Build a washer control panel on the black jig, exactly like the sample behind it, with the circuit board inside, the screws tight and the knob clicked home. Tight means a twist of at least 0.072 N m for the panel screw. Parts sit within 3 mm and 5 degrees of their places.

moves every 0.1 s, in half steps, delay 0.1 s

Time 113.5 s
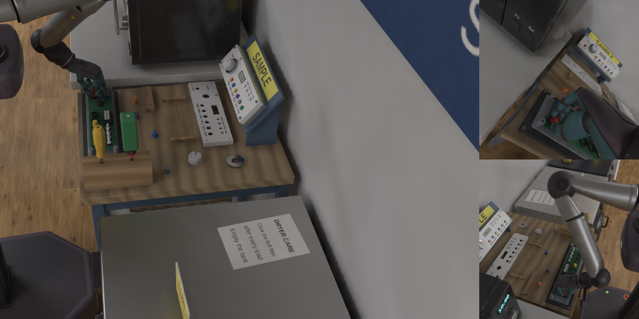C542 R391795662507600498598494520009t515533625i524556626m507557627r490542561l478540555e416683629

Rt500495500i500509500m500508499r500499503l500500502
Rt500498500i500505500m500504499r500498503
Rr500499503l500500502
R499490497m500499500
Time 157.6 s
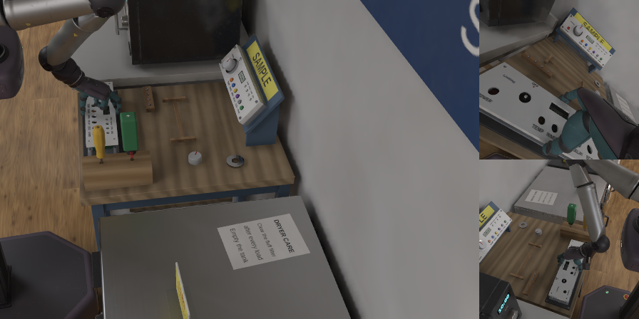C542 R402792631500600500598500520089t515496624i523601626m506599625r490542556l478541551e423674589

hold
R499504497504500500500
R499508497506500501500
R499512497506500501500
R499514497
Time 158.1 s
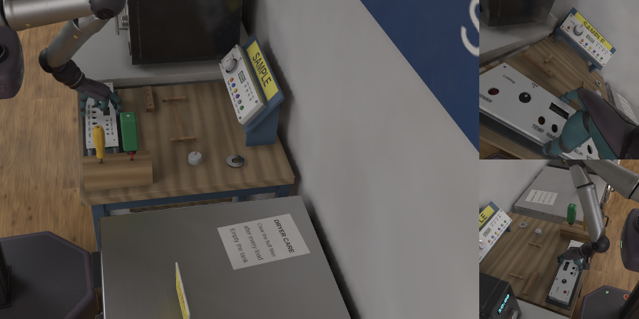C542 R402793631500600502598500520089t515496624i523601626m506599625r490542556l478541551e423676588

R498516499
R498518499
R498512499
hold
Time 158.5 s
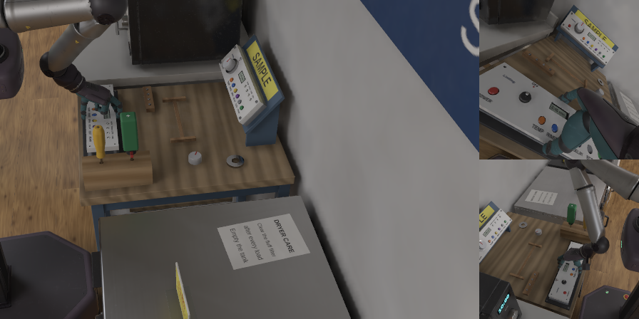C542 R402796631499600503598500520089t515496624i523601626m506599625r490542556l478541551e424679588

hold
R499504497498500499500
R499506497496500500500
hold
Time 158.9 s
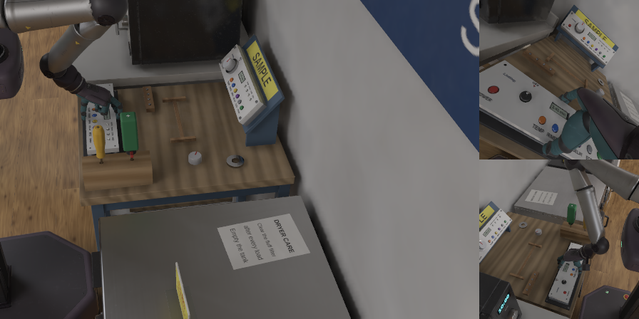C542 R402796631500600503598499520089t515495624i523601626m506598625r490542556l478541551e424679588

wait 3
R498504499
hold
R497504498
hold
hold
R497506498497500501500
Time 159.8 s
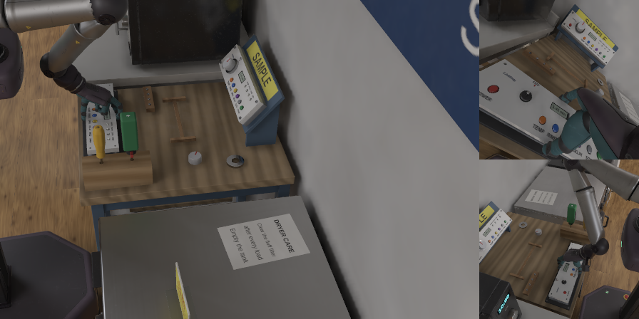C542 R402796631500600502598499520089t515495624i523601626m506598625r490542556l478541551e424679589

hold
R497506501497500501500
hold
hold
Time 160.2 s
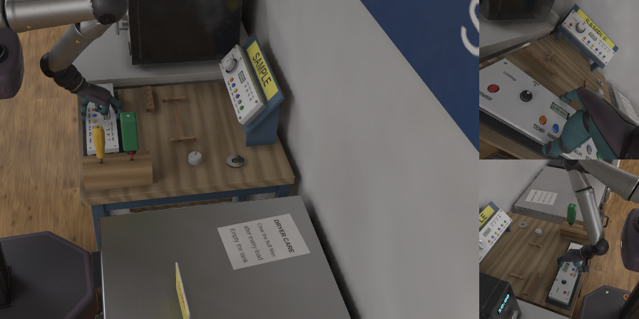C542 R402797631500600500598500520090t515495624i523601626m506598625r490542556l478541551e424679590

hold
hold
R498504496
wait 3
R497506498497500501500t499509502i501497501m500495501r500501500l500501500
R497506498496500500500
hold
R498506496
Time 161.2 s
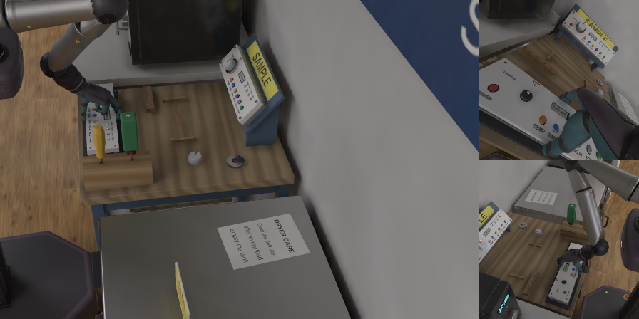C542 R402797631501600499598499520090t515495624i523601626m506598625r490543556l478542551e424679591

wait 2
R498506499
R500506500
hold
R498504499t501510501
R497504498
Re501508494
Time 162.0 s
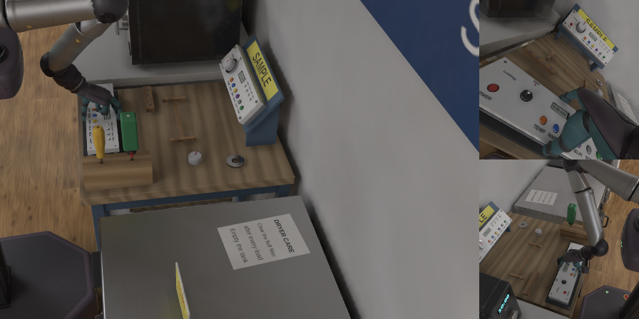C542 R403797631501600499598499520090t515494624i524601626m506598625r490543556l478542551e424680592

hold
hold
hold
R498502499
R498498499
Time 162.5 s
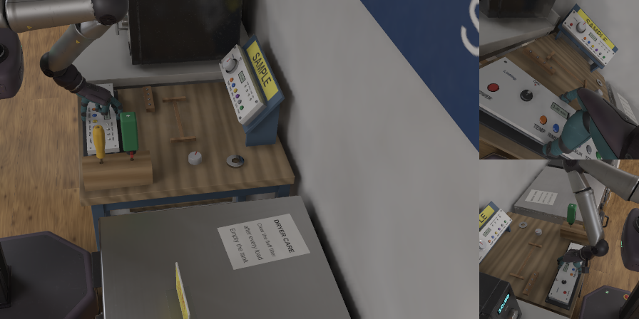C542 R403797631501600499598499520090t515495624i524602626m506598625r490543556l478542551e424680591

hold
R497500501
hold
R497502501
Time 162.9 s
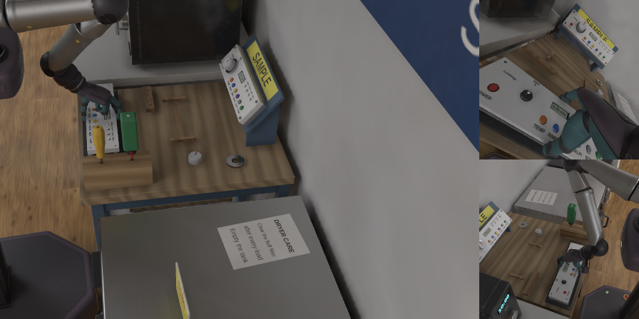C542 R403797631501600498598500520090t515495624i524601626m506598625r490543556l478542551e424680591

R498502499
hold
R498502499
hold
hold
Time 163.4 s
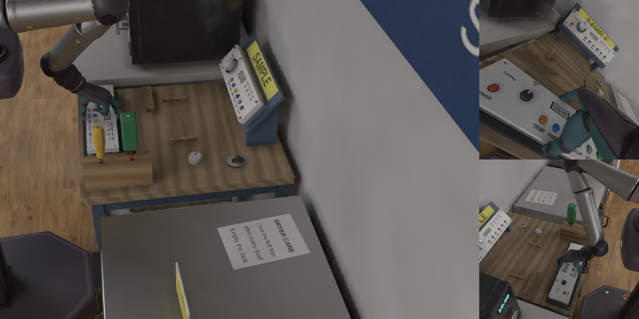C542 R402797631501600498598500520090t515495624i524602626m506598625r490543556l478542551e424680591

hold
R499500497
Rt502509501i499496501
hold
Rt501507501i500497500m499496500
Rt500502500i500499500m500499500
Rt499499500i500502500m500501500
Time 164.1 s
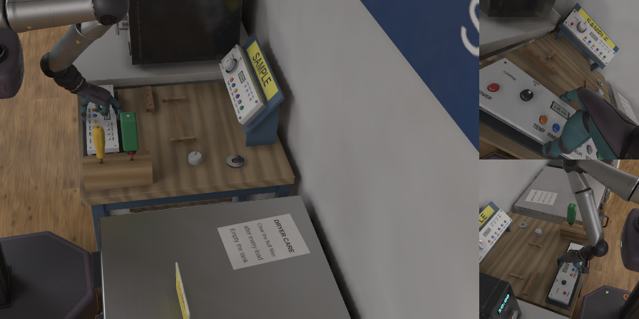C542 R403797631501600498598500520089t516495624i523601626m506598625r490543556l478542551e424680591

Rt499497500i500503499m500503500
Rt500495500i500502500m500505500
Rt500493499i500502499m500506500r500499502l501498502
Rt500496499i500502499m500504500r500498506l500499503
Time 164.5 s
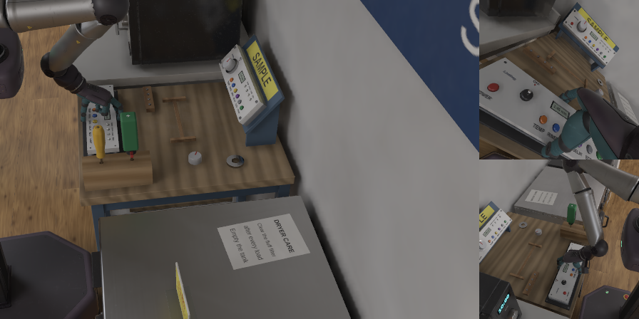C542 R403797631501600498598500520096t515490624i523603625m506603625r490543556l478542551e424680591

Rt500499500i500501500r500499504l500499504
Rr500499503l500499503
Rr500500502l501497504
Rl501498503
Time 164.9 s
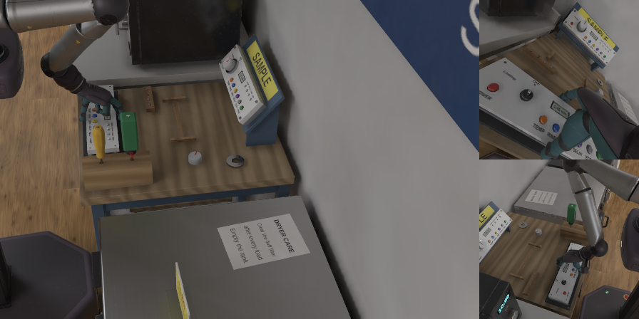C542 R403797631500600498598500520096t515488623i524605625m506605625r490541561l478540555e424680591

Rr500500502l501500504
Rr500500502l500500502
hold
Rr500500502l500500501
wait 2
R497486498r500499501
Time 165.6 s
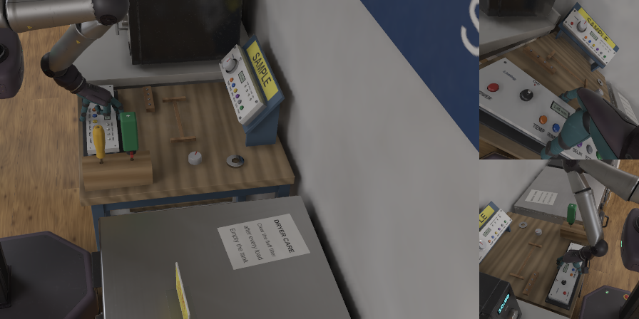C542 R403797631500600498598500520096t515488623i523605625m506605625r490541565l479539560e424680591

R497470498
R498460499
R499458497
R499472497
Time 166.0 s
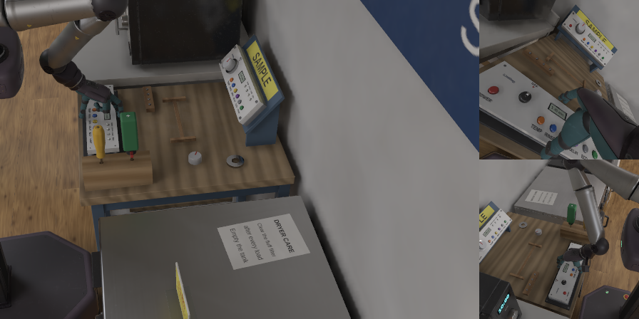C542 R402794631501600498598500520096t515488623i523605625m506605625r490540566l479539560e424676591

hold
R498494499
hold
hold
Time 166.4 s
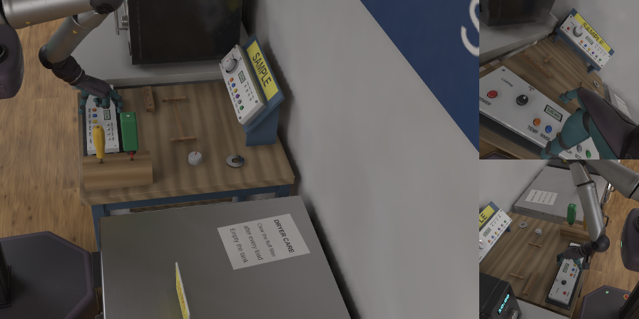C542 R403790631500600498598500520096t515488623i523605625m506605625r490540566l479539560e423672590

hold
Rm500499500
Ri498501500m499485500
Ri495501499m498459487
Ri493501499m499445464
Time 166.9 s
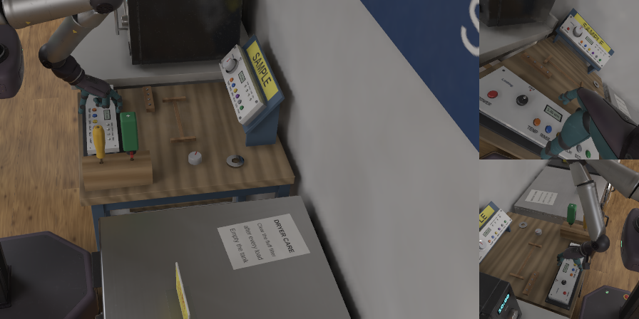C542 R402790631500600498598500520096t515488623i522604625m506597626r490540566l479539560e423672590

Ri494502499m501456452
Rm502479463
Rt500499500
Rm500499494
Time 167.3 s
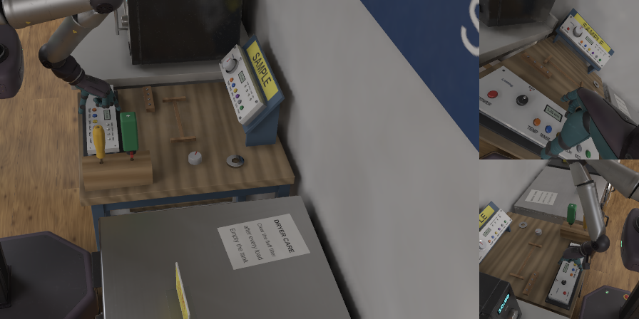C542 R402790631500600498598500520071t515488623i516605624m506544578r490540566l479539560e423672590

hold
R500498500t500512502i500489502
R501492503t500514502
R505488510t500514501i500487501
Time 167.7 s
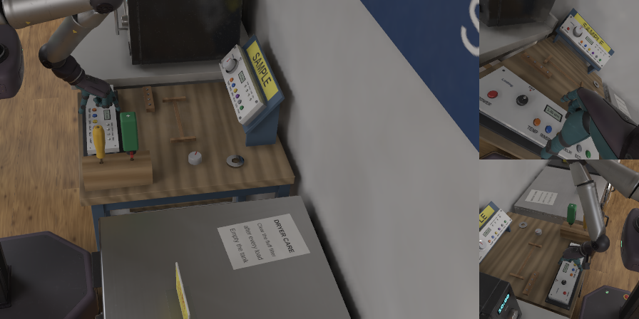C542 R403790631500600498598500520064t515492624i515599625m506544574r490540566l479539560e423672590

R510488518i499489493
R516490527i499490490
R521490534i501489483e495486508
R526492542t500499497i502490487
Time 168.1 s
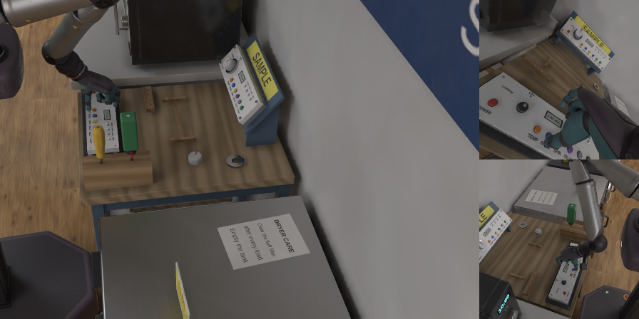C542 R405788635500600498598500520044t515504626i515584618m506544574r490540566l479539560e422669592

R528496546t500504494i501490492
R530498549t501510486i501490498
R532500551t500511483i501488500
R532502551502500501500t500510487i501490500
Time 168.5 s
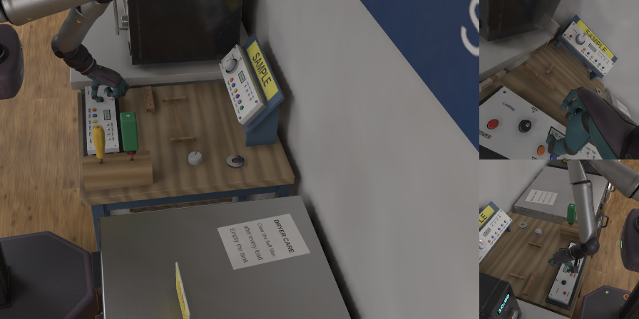C542 R409788641500600498598500520034t516509619i517572608m506544574r490540566l479539560e421668595

R532502551t501509494i501495500
R532504551t501511498i500497500
R531504552t501511499
R532506551t501509500e502514523
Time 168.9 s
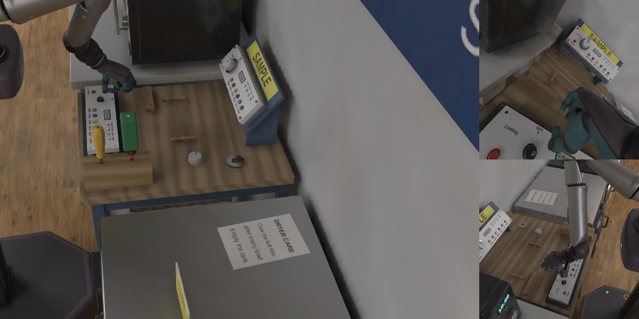C542 R416788652500600499598500520015t517524607i518563608m506544574r490540566l479539560e421667599

R530508549t500498499i500498499l500500499e502516523
R532510548t500499499i501495498m500500498r500500498l500500498
R532510551503500499500t500501500i500499500m500500501r499500500l501500500
R530512549i500501501m500500501
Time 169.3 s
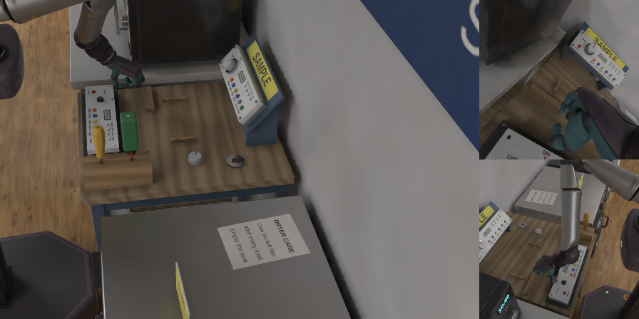C542 R422790661500600499598500520010t517527606i518560607m506543573r490540565l478539559e421669604

R530514549t500504501r500500501l500500501
R530516549t500501499i500499499
R532516548t500502500i500500499
R529520544
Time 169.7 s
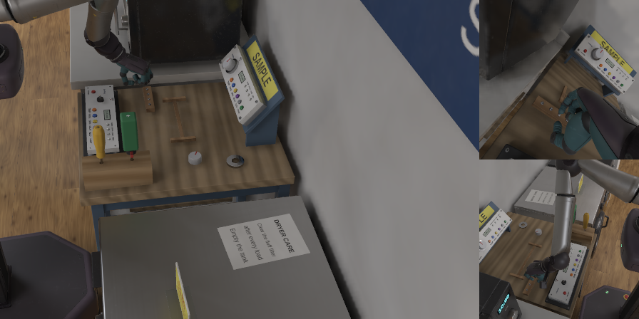C542 R427793670500600499598500520007t517530606i518561608m506543574r490540566l478539560e421672609

R527522540
R523524535i500500501
R518524528
R512524519e504530509
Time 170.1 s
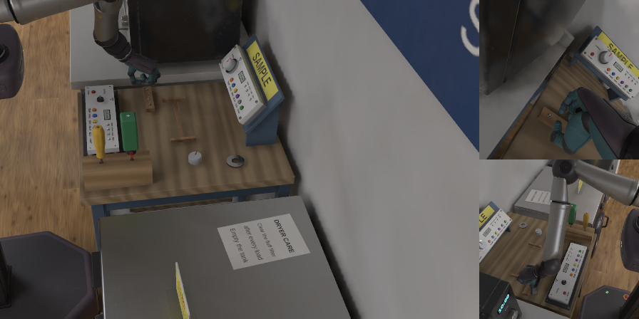C542 R432797677500600499598500520006t517532607i518562608m506543574r490540566l478539560e421677614

R505522510
R502514504
hold
hold
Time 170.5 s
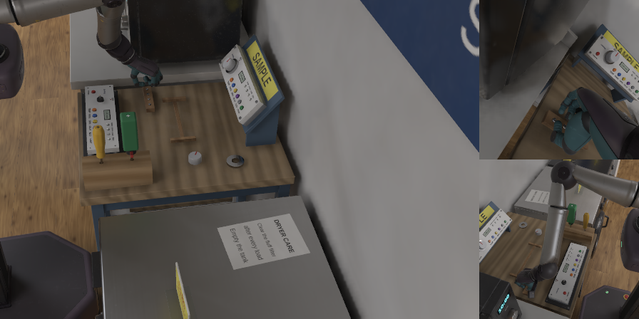C542 R434801679500600499598500520006t517532607i518562608m506543574r490540566l478539560e421681616

hold
R499506497
R499512497
R499516497503498499500
R499516497
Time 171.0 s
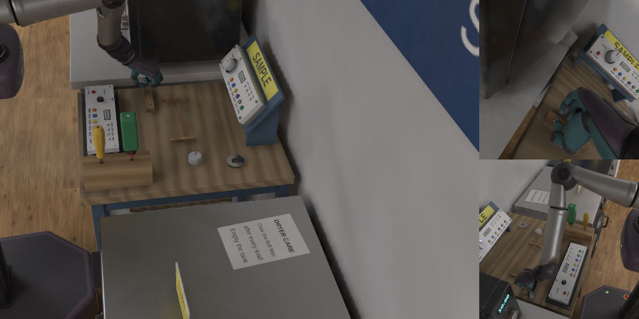C542 R434802679500600500598500520006t517532607i518562608m506543574r490540566l478539560e421682616

hold
R499504497500500500500
hold
hold
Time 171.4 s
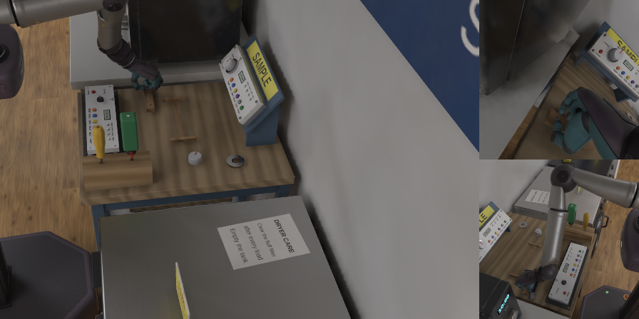C542 R434804679500600500598500521006t517532607i518562608m506543574r490540566l478539560e421684616

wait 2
R499500497
Rt500505500i500495500
hold
R498500499i500494500
Ri501494500
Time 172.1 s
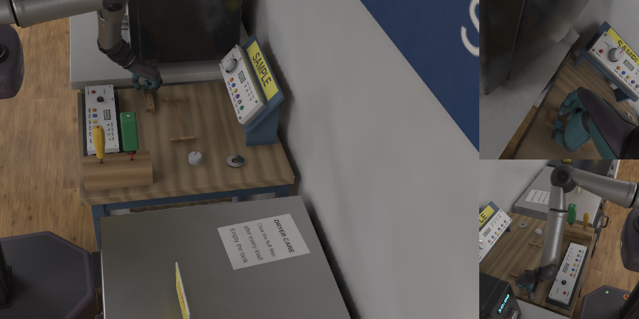C542 R434804679500600500598500521000t517536607i518558608m506543574r490540566l478539560e421684616

Rt501497500i501494500
Ri500499499
Rt500500498i500499498m500500498r500500499l501500499
Rm500500497r500500497l501500498
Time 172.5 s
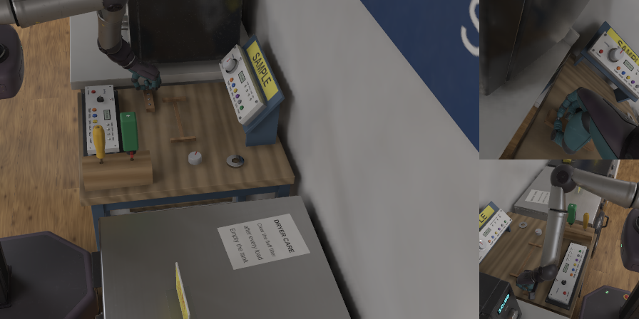C542 R434804679500600500598500521000t518533607i519554608m506543574r490540566l478539560e421684616

Rt500503499i500498499m500500497l501500497
R498500496m500500497r500500497
Rr500501498l500501498
Rm500500498
R499502497
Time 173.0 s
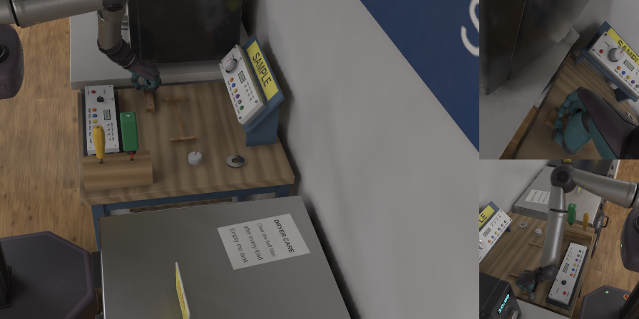C542 R434804679500600500598500521000t518535606i519554607m506544570r490541562l479540556e421684616

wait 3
R499486497
R497470493
R490454478500494500500
R482450453500488500500
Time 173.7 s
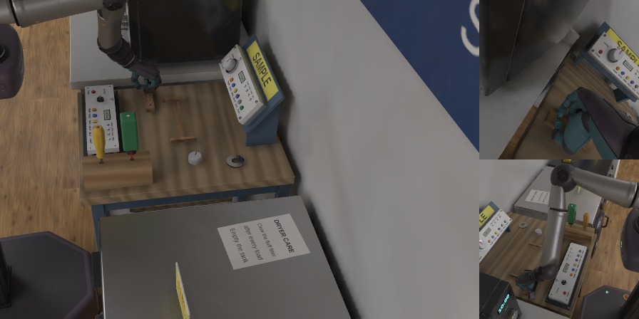C542 R434803679500600500598500521000t518535606i519554607m506544569r490541562l479540556e421683616

R472452419500480500500
R463460392500476500500e505446409
R457468377500472500500e504452392
R454474370500472500500e500460382
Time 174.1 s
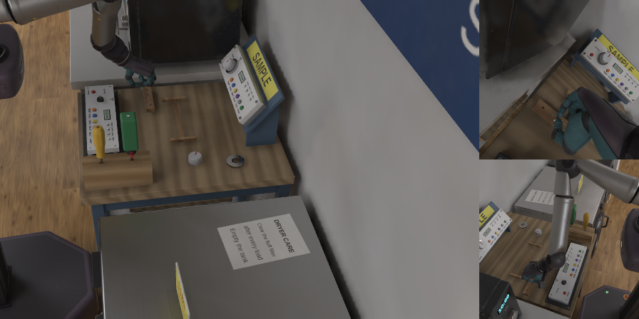C542 R430795668500600500595500530000t518535606i519554607m506544569r490541562l479540556e421673606

R453478367500470500500e492464380
R453482367500472500500e486468374
R453484367500472500500e478474369
R451488366499472502500e468478362
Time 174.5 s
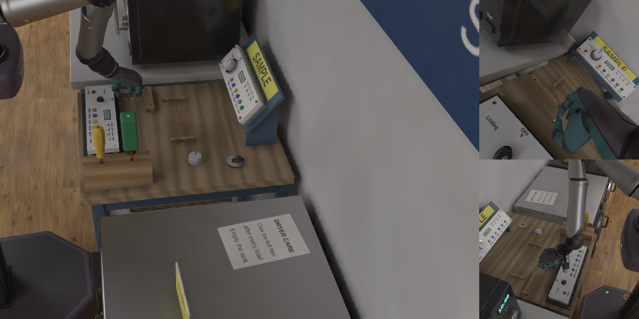C542 R422791645501600500589499546000t518535606i519554607m506544569r490541562l479540556e421666585

R451490366499470502500
R450494368499470502500
R452496369502472501500i500497499r500500499
R452498369500472500500
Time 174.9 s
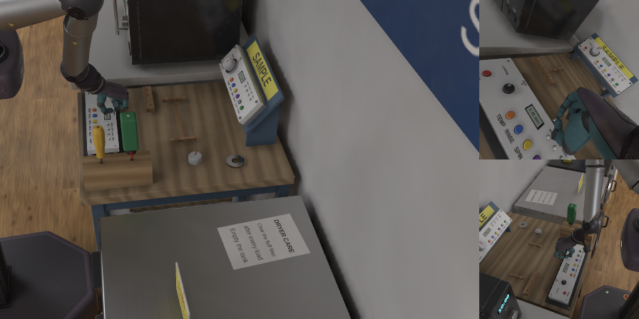C542 R414789623500600500579500561000t518535606i519554607m506544569r490541562l479540556e414663561

R454502370500472500500
R455506376500472500500e375498357
R463512397500476500500e383510378
R470516423500482500500e404516408
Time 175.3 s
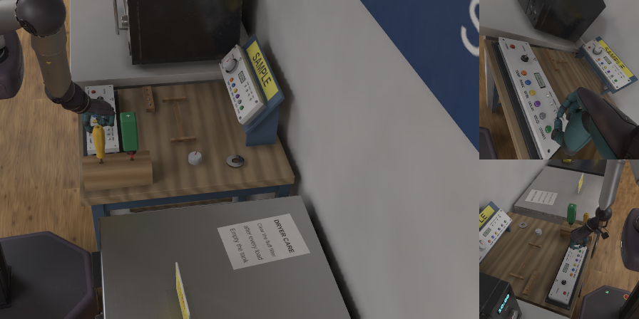C542 R406789600500600500568500573000t518535606i519553608m506543569r490541561l479540556e397660536

R481514458e444516449
R492508483499496502500e476508478
hold
hold
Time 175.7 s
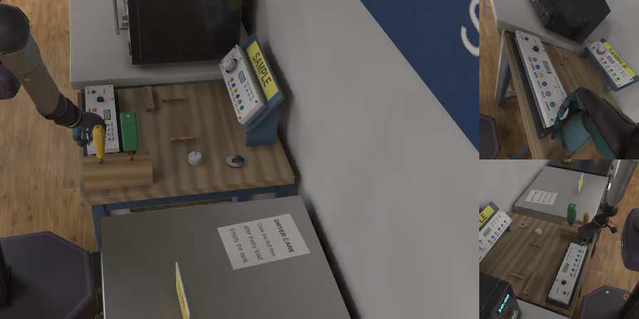C542 R402791590500600500562500578000t518535606i519553608m506543569r490541561l479540556e384663524

hold
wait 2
R501498503
R500500504
R500500504
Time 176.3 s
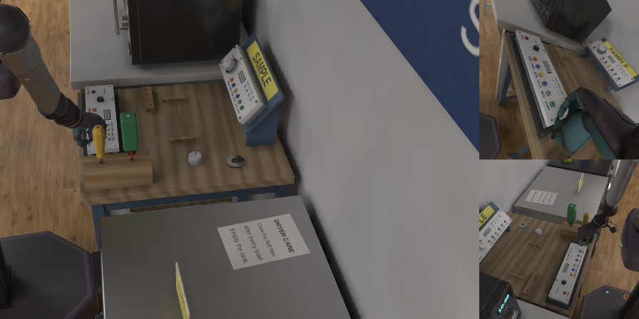C542 R402791590500600500562500578000t518535606i519553608m506543569r490541561l479540556e384663524

hold
hold
hold
R499502502502500501500
R501506503
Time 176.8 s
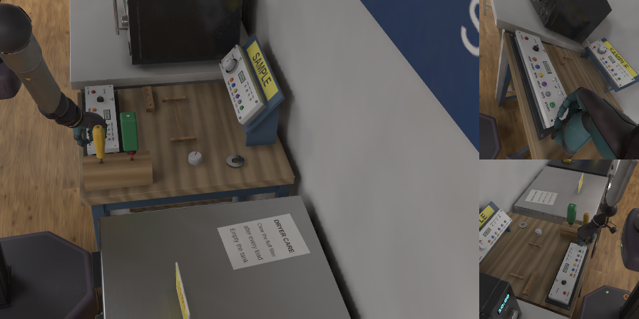C542 R402792591500600500562500578000t518535606i519553608m506543569r490541561l479540556e385663525

R501510503
R501512503
R499514502
R500514500
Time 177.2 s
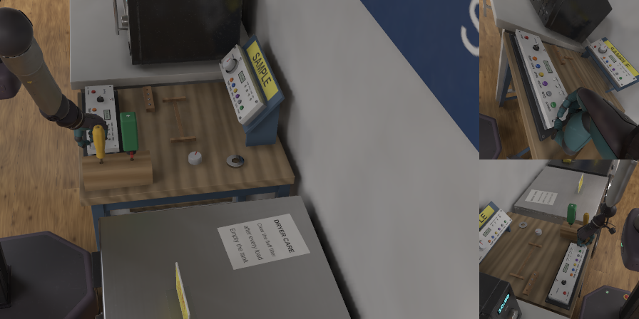C542 R403793591499600501562500578000t518535606i519553608m506543569r490541561l479540556e385665524

R498514499
R497512501i500498499
R497508501t500501500i500499500
Rt500499500i500501500
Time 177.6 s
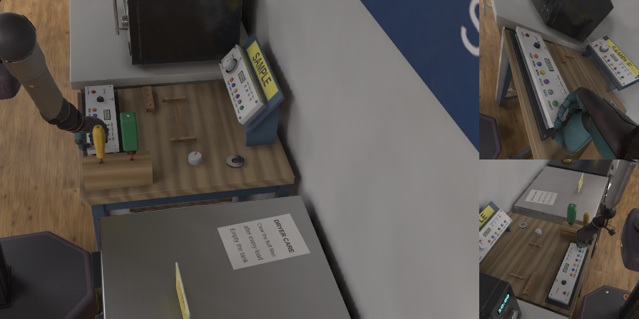C542 R403796591499600501562500578000t518535606i519553608m506543569r490541561l479540556e387667524

Rt500496501i499504500
Rt500494501i499506500
Rt500497500i499508500m500500502r500500502l500500502
Rt500500499
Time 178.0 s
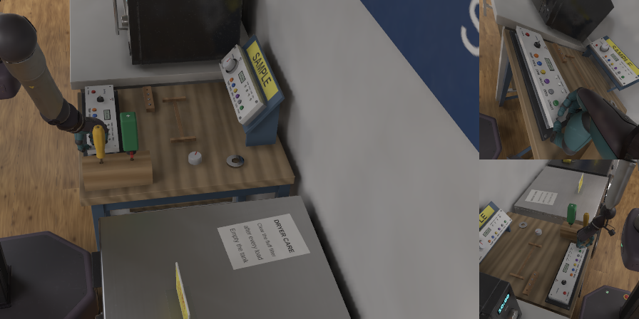C542 R403796591499600501562500578006t518530607i518558608m506543569r490541561l479540556e387668524

Rm500499503l500499502
Rm500500502r500500502l500500502
Rm500500502
Rm500501502r500500502l500500501
Rr500500502
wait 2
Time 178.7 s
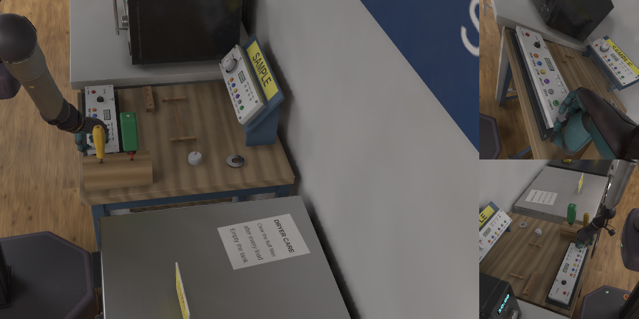C542 R403796591499600501562500578007t518531606i518562608m506544574r491540566l478539559e387668524

R500488504
R503476514500504500500i500499500
R514472542500510500500t500501500
R526478572500518500500
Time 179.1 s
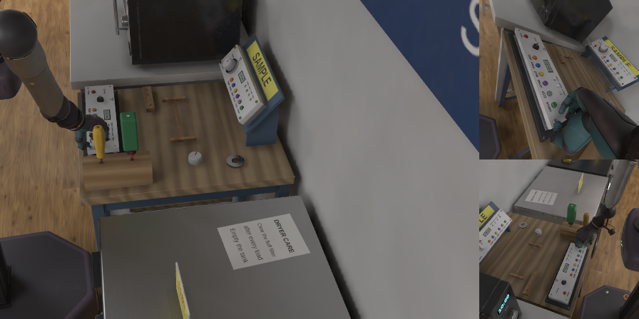C542 R403794592499600501563500578007t518531606i518562608m506544574r491541566l478539559e387666525

R538488601500524500500
R545494617500528500500
R549500627498530499500
R548502631498532499500e590518650
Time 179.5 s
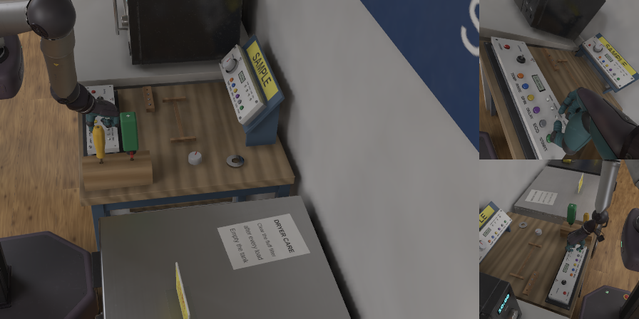C542 R410792609499600501573500568006t518532606i518562608m506544574r491541566l478539559e404664542

R546506630498532499500
R546506630498532499500
R546508630498532499500
R548510631501532498500e532522642
